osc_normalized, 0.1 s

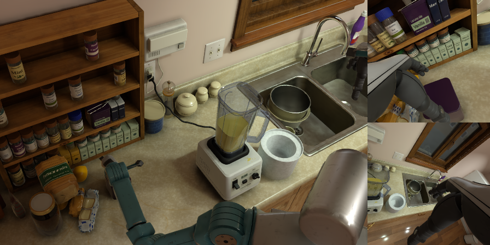R 347 12 769, 0 0 -100, 100 0 0, 96, tips 15 -12 123, 21 106 124, 4 106 125. L 347 671 123, 27 -12 -95, -56 -82 -6, 96, tips 15 12 123, 21 -106 124, 4 -106 126. Camera -484 308 1391, 67 10 -74, 22 -97 7

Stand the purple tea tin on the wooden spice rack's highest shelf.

[0.000, 0.000, 0.000, 0.000, 0.000, 0.000, -1.00, 0.000, 0.000, 0.000, 0.000, 0.000, 0.000, 0.000, 0.000, 0.000, -0.009, -0.011, 0.002, -0.033, -0.084, 0.073, -1.00, 0.000, 0.000, 0.000, 0.000, 0.000, 0.000, 0.000, 0.000, 0.000]
